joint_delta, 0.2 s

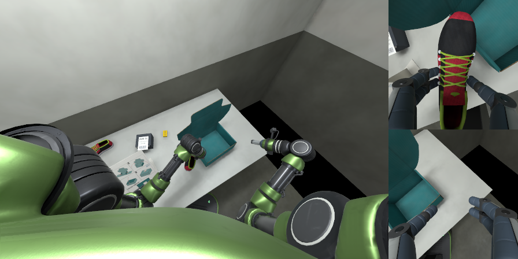R joints 30 -5 123 53 -109 66, 477 -307 1102, 53 3 -85, 7 -100 1, 59, tips 0 -39 145, 12 37 147, -12 37 146. L joints -30 -12 119 18 -92 117, 362 72 997, 12 29 -95, -5 -95 -30, 48, tips 0 33 144, 12 -33 146, -12 -32 146. Torso joints 799. Base. Camera 98 12 1788, 49 9 -86, 18 -98 0

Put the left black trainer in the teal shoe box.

R500499501501500500501t500499500i500500500m500500500 L504616379534455353485t500475493i500523493m500522494 B500500500
